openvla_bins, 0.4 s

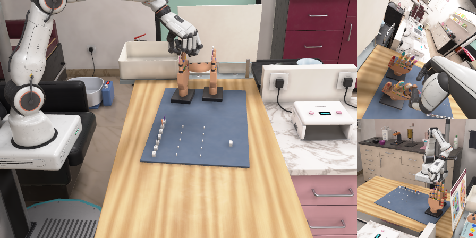R 24 -265 1670, 1 86 51, 93 18 -31, 15, tips 24 41 155, 24 93 157, 9 62 105, -14 57 94, -31 55 84. Base. Camera 823, -2 -86 -50

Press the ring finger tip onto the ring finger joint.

127 131 130 128 128 128 27 129 129 128 128 128 128 128 128 128 128 128 128 128 128 128 128 128 128
